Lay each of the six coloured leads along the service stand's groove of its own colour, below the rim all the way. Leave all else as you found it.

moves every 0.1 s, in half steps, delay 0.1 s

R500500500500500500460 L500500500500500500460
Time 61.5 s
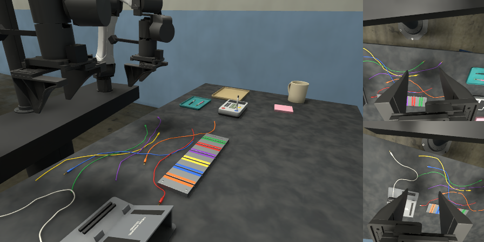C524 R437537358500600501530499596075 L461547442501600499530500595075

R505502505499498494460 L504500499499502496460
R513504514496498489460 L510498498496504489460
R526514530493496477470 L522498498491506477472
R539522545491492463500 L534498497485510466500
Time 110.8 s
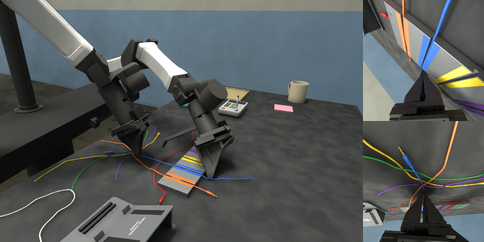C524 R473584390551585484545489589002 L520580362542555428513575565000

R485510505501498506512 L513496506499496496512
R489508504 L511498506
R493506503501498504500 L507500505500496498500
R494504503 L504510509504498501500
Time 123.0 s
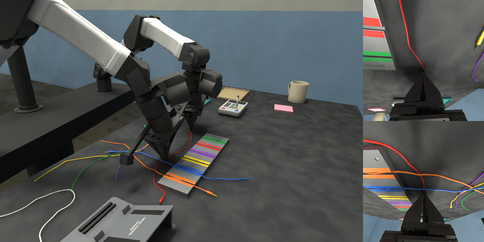C524 R492585386530587539418503557002 L511585431517594531405508529000

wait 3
R495516495499500504500 L500514500502500500500
R499502496498500502500 L506500497
R503496506498502502500 L513496506502504500500
R509492517498504500500 L522492510504512499500
R518494527500508498500 L536484515506522499500
R519500537500510498500 L549474519507528497500
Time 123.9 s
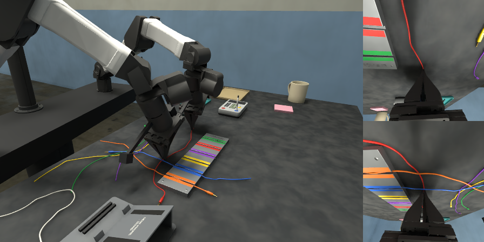C524 R492584387529588538418502558002 L512583432518593532406507533000

R517506535500510498500 L545476520508524498500
R512508528500508500500 L530488519508518500500
L515502513
R505506507 L504506509
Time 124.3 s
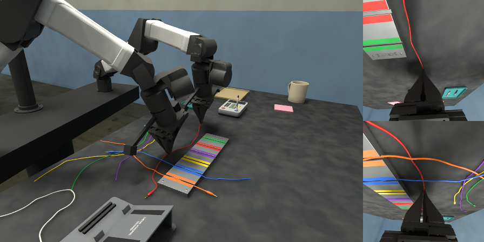C524 R495583393532587537422503562002 L520578434525592531412508547000

L501506506502502502500
hold
hold
R498504502502502500500 L499504506
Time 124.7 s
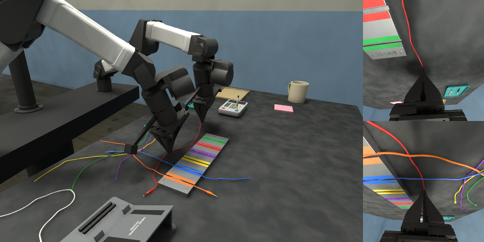C524 R495583394533587537422503563002 L521578434526591531413508549000

R497500505504502499500 L502498508502502500500
R496498509510506498500 L510492510504506499500
R497492515516512497500 L520486510507512497500
R500486533524524495500 L545478501510526488500
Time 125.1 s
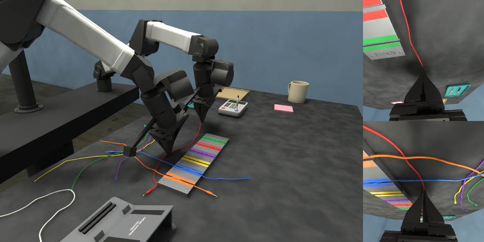C524 R495585394534586539424501565002 L522577435526591532415507552000

R501484547532538498500 L565482489511542484500
R499482549535554499500 L572490472515556481500
R496480552533562500500 L569500456517566480500
R494478552529566502500 L556514444515570483500
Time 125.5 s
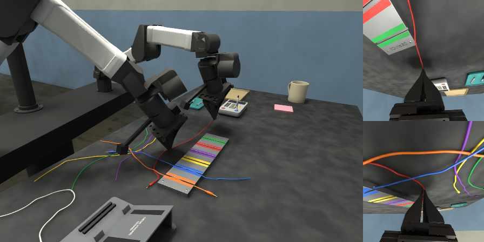C524 R494584401546578542447486583002 L534571431547584526436513575000

R493478550527566503500 L542518431511574486500
R493478546525566505500 L531492408504576481500
R488480543524564508500 L522470396497576476500
R482482542523562512500 L506476393495574476500
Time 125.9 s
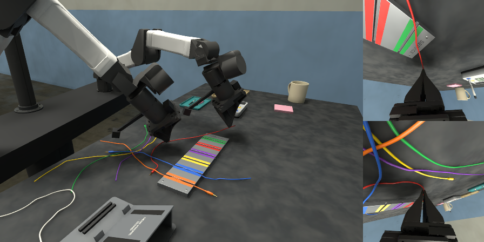C524 R492582411559574531489469594002 L543573417565576503481512597000

R475488541523558514500 L499474392491572475500
R470492543521550514500 L493470400489566474500
R465498537517542515500 L491462410486556472500
R461504532513528514500 L496458429487540474500
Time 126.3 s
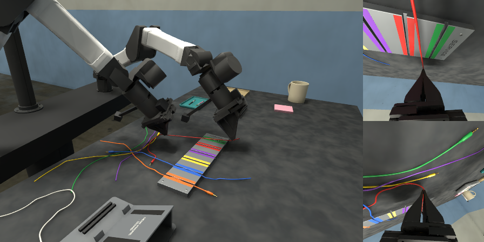C524 R490580418564575519527455585002 L539575398565570470529514595000

R462508524509516513500 L508452447487526476500
R461510520505504513500 L516452468488512482500
hold
L522454488489500486500
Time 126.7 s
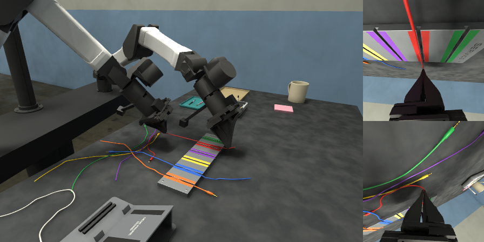C524 R489580420565575514539452578002 L536575391562566458545514588000

L522456490
hold
hold
R469514520 L525468493491498487500
R472522522 L524482499492498489500
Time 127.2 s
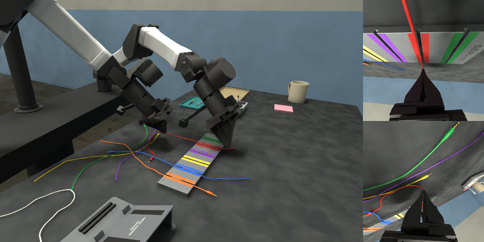C524 R489580420565575514539452578002 L536575391562566458545514588000

R476522521 L526492499492498491500
R477526519 L528496499494498491500
R472534514500492512500 L528498499
R469540510501492514500 L527500495494498489500
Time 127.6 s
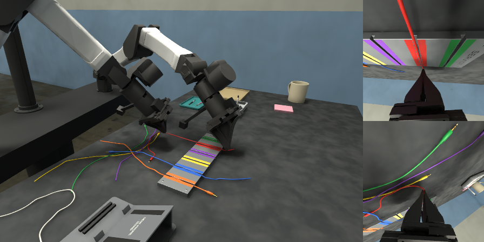C524 R489580420565575514539452578002 L536578392562567458545514588000

R469540508 L533498492491498487500
R469542508 L535496491491498487500
R470538512 L533498490
R472536516501490514500 L530496486
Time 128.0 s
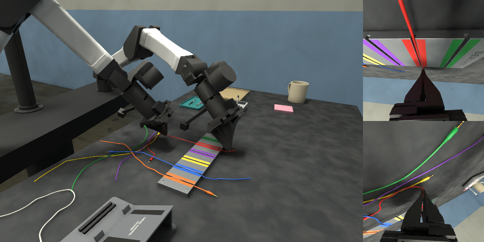C524 R490582420565575514539452578002 L537578392562566457546514588000

R477532517502490512500 L531488484491496487500
R475528517 L532484486
hold
hold
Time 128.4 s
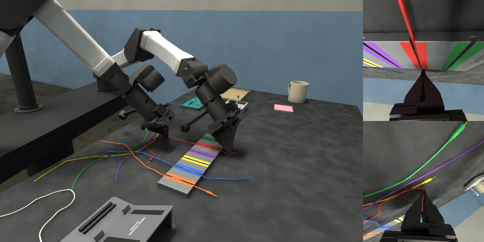C524 R491584420565575513539452578002 L538580391562566457545514588000

R478516512502494508500 L517490495495498493500
R485508507501496506500 L512490498497498494500
R485508507501496506500 L510490498
R485508507501496506512 L510492500497498496512
R487508505501498504500 L508492500
R488508502 L506492499
